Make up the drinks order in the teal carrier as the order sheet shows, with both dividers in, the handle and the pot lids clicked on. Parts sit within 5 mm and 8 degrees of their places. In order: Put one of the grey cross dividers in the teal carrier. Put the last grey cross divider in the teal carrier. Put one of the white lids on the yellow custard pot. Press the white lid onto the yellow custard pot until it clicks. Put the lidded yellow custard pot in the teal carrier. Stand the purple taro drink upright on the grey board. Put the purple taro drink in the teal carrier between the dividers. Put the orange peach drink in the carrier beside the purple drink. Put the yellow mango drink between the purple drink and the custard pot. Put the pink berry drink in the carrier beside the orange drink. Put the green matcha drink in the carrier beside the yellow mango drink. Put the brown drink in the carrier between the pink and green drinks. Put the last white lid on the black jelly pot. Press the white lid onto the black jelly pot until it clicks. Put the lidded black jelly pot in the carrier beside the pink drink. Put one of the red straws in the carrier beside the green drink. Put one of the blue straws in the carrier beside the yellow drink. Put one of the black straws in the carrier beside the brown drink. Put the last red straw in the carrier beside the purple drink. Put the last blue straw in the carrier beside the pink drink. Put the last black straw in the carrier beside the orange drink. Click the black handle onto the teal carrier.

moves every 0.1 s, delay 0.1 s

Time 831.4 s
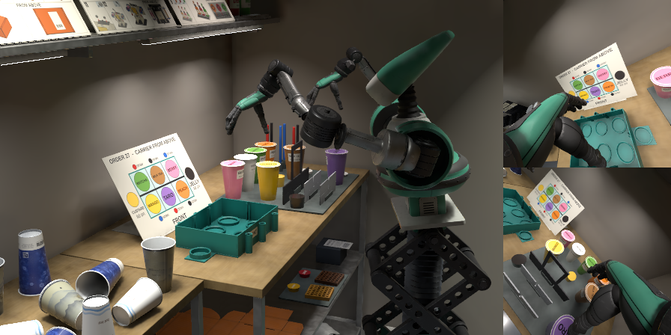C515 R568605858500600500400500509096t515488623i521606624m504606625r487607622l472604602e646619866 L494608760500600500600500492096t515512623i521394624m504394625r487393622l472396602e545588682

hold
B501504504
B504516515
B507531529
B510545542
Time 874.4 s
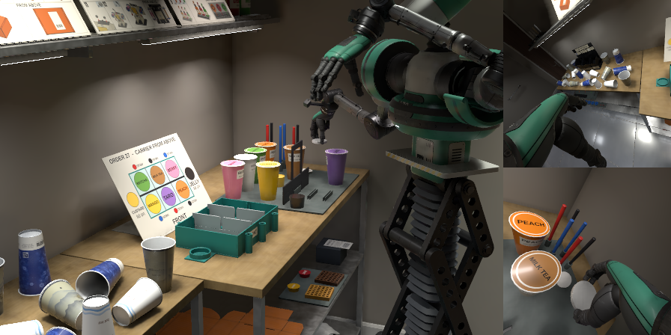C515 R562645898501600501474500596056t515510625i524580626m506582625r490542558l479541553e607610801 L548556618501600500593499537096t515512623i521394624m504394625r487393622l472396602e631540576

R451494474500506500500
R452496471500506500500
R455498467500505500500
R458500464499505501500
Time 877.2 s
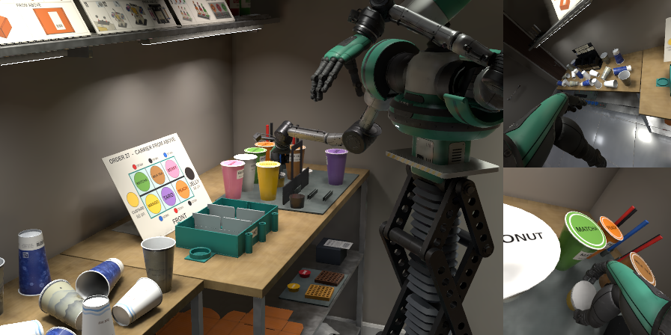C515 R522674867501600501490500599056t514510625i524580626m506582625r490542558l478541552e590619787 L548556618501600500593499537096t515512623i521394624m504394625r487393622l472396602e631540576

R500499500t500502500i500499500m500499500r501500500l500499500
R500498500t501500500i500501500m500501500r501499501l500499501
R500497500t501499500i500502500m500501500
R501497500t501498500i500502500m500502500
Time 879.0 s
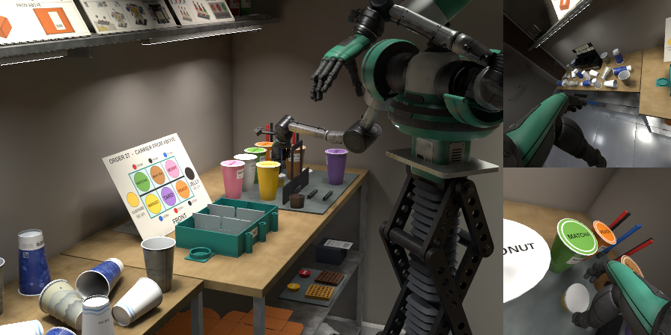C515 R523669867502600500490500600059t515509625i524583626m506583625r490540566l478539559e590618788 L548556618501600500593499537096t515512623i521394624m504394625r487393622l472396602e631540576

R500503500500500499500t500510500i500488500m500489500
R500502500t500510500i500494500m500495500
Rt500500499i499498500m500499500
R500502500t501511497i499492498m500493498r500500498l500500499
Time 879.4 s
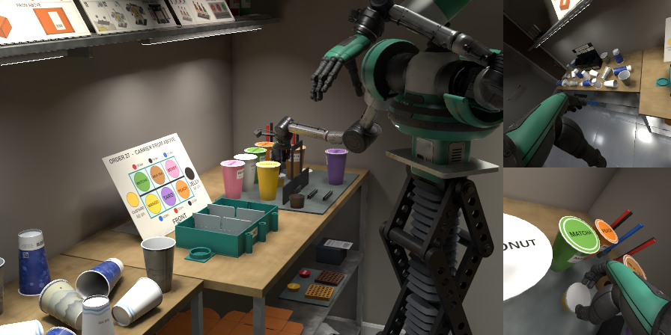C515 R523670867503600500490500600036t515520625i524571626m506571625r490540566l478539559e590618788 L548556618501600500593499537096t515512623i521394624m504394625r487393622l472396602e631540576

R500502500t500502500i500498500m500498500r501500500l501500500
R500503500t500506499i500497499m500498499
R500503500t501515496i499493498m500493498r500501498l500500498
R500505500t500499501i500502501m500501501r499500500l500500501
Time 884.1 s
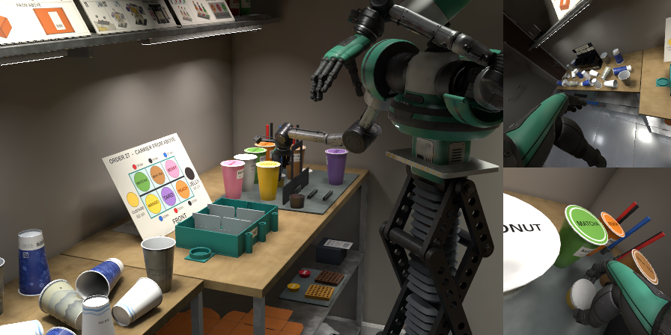C515 R523676867503600500491500600055t515512624i524581625m506582625r490540563l479539556e590618788 L548556618501600500593499537096t515512623i521394624m504394625r487393622l472396602e631540576

Rr500500497l500500498
R500498500r500500497l500500498
R500488499r500501497l501501498
R500476498
R499461496500499500500t502523497r500501498l500501498
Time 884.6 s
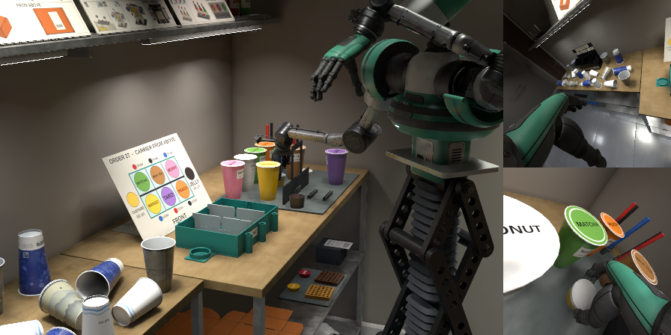C515 R523674867503600500491500600054t515512624i524580625m507582625r490540559l479540554e590619788 L548556618501600500593499537096t515512623i521394624m504394625r487393622l472396602e631540576

R497451491500498500500
R494446484500496500500
R492448477500495500500r500501498l500501498
R490454468499493500500e503500500
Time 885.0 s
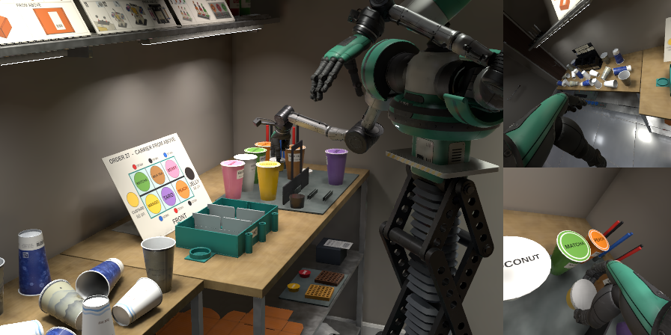C515 R521653862502600501487499599055t515511624i524580625m507581625r490541557l478541552e592619788 L548556618501600500593499537096t515512623i521394624m504394625r487393622l472396602e631540576

R487461461499491499500
R485468455500490499500i498489499m499489498r499501500
R483475451499490500500
R482481448499489500500
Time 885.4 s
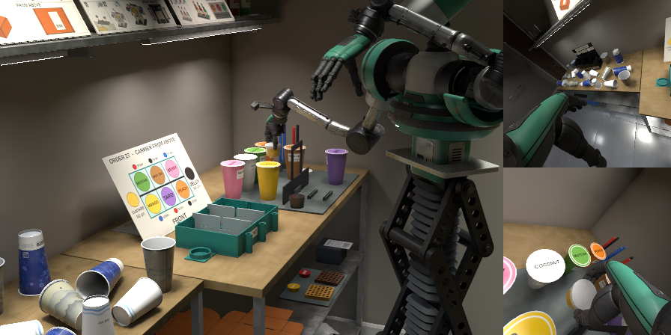C515 R516638846502600501475499597055t515511624i524580625m506581625r490542556l478542551e593620786 L548556618501600500593499537096t515512623i521394624m504394625r487393622l472396602e631540576

R481486447499488500500
R480491446499488500500
R480495446499488500500
R481499445500488499500e495503492
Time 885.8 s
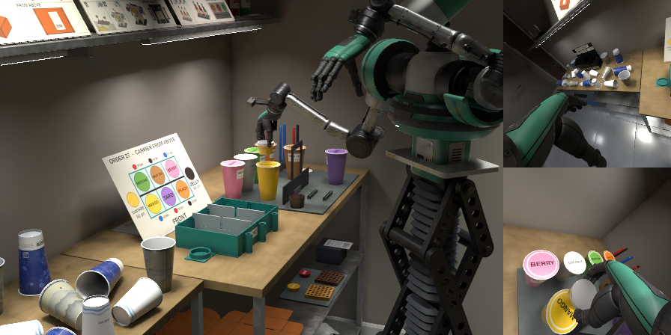C515 R508632824502600501460500592055t515512624i524581625m506581625r490543556l478542551e591622781 L548556618501600500593499537096t515512623i521394624m504394625r487393622l472396602e631540576

R481500445500488500500e494503492
R481502446499488500500e493503490
R480504446499488500500e491503489
R480506446499489500500
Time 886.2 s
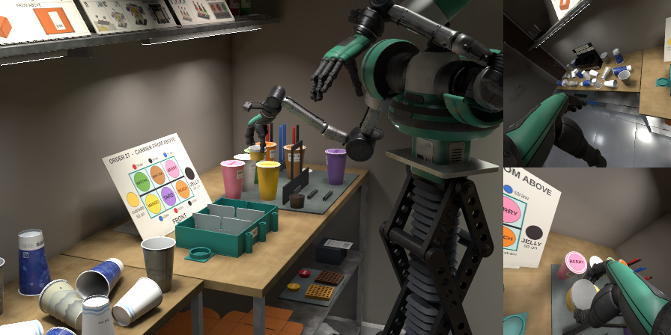C515 R501633804502600502447499585055t515512624i524581625m506581625r490543556l478542551e589623778 L548556618501600500593499537096t515512623i521394624m504394625r487393622l472396602e631540576

R481507446499489500500
R481506446499488500500
R481506447500488500500
R482506447500488501500
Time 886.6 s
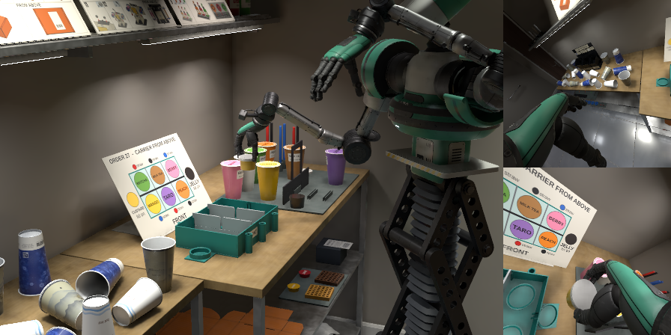C515 R492636779502600502432500573055t515512624i524581625m506581625r490543556l478542551e583624771 L548556618501600500593499537096t515512623i521394624m504394625r487393622l472396602e631540576

R482507447499488501500
R481507447499489500500
R481507447499489500500
R481507447500488501500
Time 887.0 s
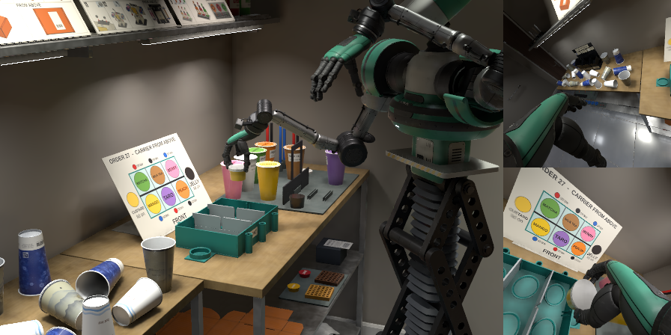C515 R484639756502600502421500561055t515512624i524581625m506581625r490543556l478542551e576624764 L548556618501600500593499537096t515512623i521394624m504394625r487393622l472396602e631540576

R481507447500488501500
R482508447499489500500e482495481
R482508447499489500500
R481509447499488500500
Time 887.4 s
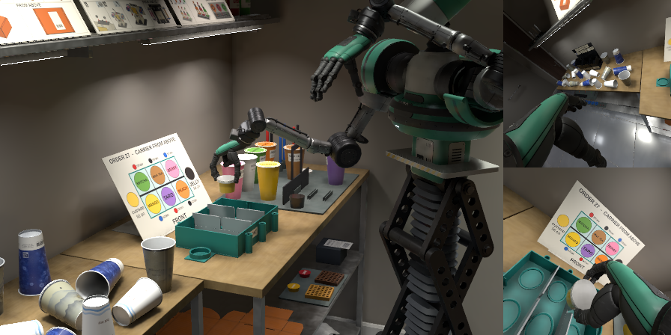C515 R477642737501600502412500548055t515512624i524581625m506581625r490543556l478542551e571623757 L548556618501600500593499537096t515512623i521394624m504394625r487393622l472396602e631540576

R481509447499488501500
R481510447499489501500e480487484
R482511448499489501500e478484486
R482512451499489500500e477482486
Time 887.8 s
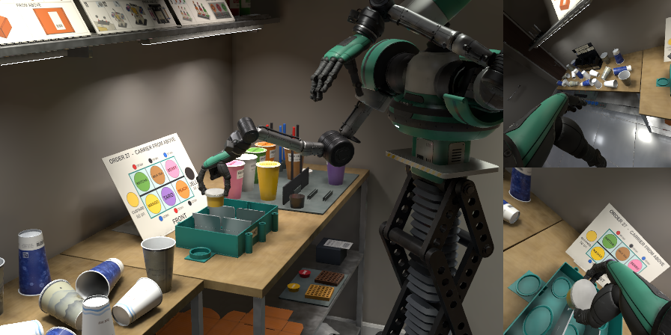C515 R469646714501600502406500533055t515512624i524581625m506581625r490543556l478542551e563619748 L548556618501600500593499537096t515512623i521394624m504394625r487393622l472396602e631540576

R484514454499490500500e478481485
R487514465499492501500e482483490
R491514476499495501500t500523496m501489498e487487494
R495515488499497500500e492492499
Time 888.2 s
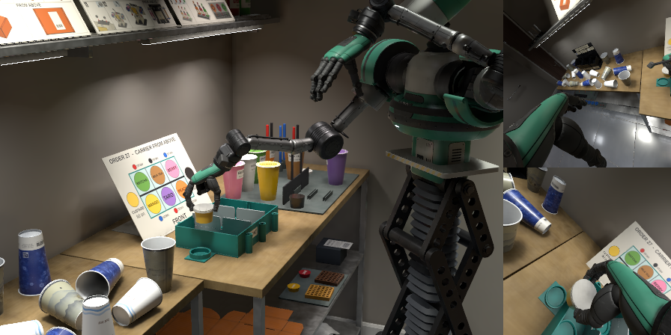C515 R461652694500600502402500518055t515512624i524581625m506581625r490543556l478542551e553609742 L548556618501600500593499537096t515512623i521394624m504394625r487393622l472396602e631540576

R499516496e497497500
R500511500e500500501
hold
hold
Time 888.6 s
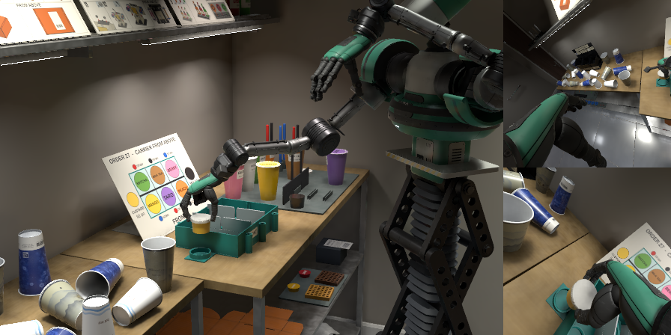C515 R461657692500600502401500516055t514512624i524581625m507582625r490543556l478542551e552608741 L548556618501600500593499537096t515512623i521394624m504394625r487393622l472396602e631540576

R501500500
Rt503523497
hold
hold
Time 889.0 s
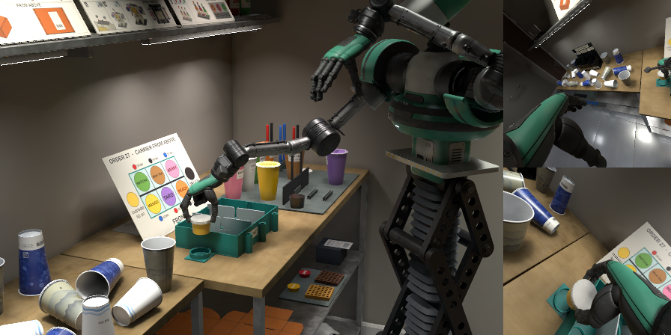C515 R461658692500600502401500516055t514512624i524581625m507582625r490543556l478542551e552609742 L548556618501600500593499537096t515512623i521394624m504394625r487393622l472396602e631540576

hold
R498509499
R496519498
R496527498
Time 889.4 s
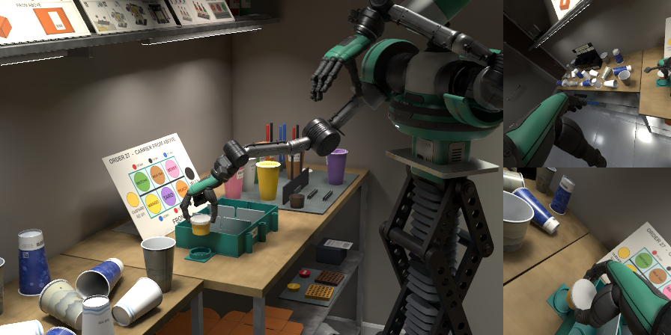C515 R460661692500600502401500516055t515512624i524581625m507582625r490543556l478542551e552608740 L548556618501600500593499537096t515512623i521394624m504394625r487393622l472396602e631540576

R498530500
R500527500
R500520500
R500514501
